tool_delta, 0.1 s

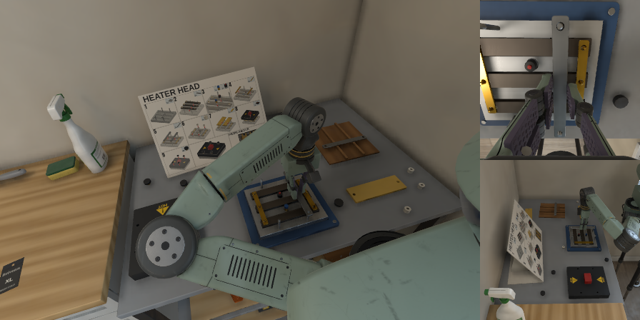R 105 537 417, 0 100 0, 97 0 25, 18. Base. Camera 1459, -8 69 72, 99 11 0

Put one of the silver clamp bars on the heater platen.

R500500505500500500492 B500500500
